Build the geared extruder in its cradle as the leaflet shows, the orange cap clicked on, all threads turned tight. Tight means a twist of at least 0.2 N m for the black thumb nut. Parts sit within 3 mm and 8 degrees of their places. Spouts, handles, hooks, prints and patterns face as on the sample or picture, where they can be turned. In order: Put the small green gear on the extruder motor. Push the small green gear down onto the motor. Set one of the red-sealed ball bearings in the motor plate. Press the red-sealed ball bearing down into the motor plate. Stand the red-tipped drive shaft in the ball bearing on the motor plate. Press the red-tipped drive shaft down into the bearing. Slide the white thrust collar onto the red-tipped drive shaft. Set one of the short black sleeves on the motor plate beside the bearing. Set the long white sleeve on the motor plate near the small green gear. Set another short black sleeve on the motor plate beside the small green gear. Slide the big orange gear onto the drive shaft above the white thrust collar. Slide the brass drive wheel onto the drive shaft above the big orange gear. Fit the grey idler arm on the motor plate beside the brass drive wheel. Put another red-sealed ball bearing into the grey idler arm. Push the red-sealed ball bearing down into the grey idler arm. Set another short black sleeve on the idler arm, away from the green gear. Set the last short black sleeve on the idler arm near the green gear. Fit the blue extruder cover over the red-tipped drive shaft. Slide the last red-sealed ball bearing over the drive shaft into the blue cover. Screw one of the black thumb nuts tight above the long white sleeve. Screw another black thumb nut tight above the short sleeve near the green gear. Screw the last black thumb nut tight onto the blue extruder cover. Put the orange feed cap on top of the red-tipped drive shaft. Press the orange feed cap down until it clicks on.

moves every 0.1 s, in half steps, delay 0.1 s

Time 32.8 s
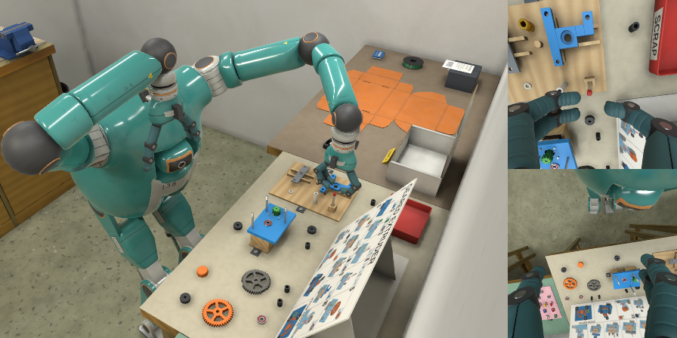C540 R452658460501600500562499579126t500425646i512574647m488574647e404617405 L558710482500600500575500433028t500523629i512478631m488478630e544639554

hold
L497506500500498500500t500496500i500505500m500505500
L496514502
L496524502t500496500i500505500m500505500
L496532502t500501500i500501500m500501500
L496532502t500498498i500503498m500503499
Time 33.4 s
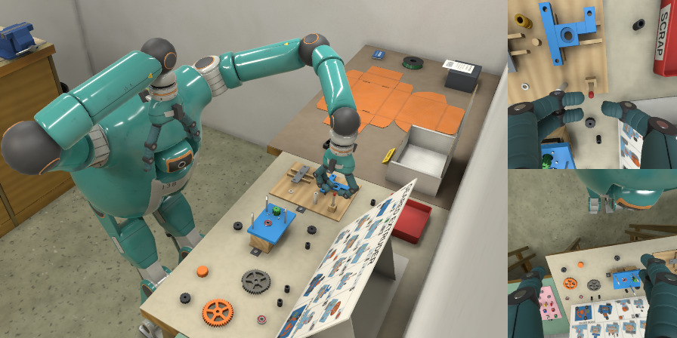C540 R452658460501600500562499579126t500425646i512574647m488574647e404617405 L557715482500600500575500434020t500519630i512483631m488483630e544641554

L497528500500500497500t500499500i500501500m500501500
L499520502t500498499i500503499m500502499
L500514500500500500500t500495497i500505498m500505498
Lt500499501i500499501m500500501
Li500498501
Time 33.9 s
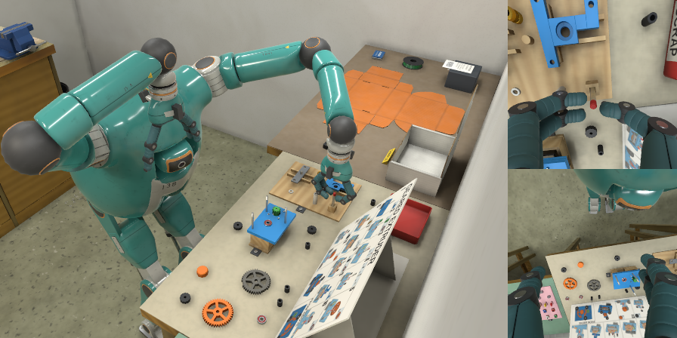C540 R452658460501600500562499579126t500425646i512574647m488574647e404617405 L557720482501600500575499434012t500516627i512487629m488486629e545643553

Lt500502502
hold
Lm500499500
L500498500
hold
L500498500
hold
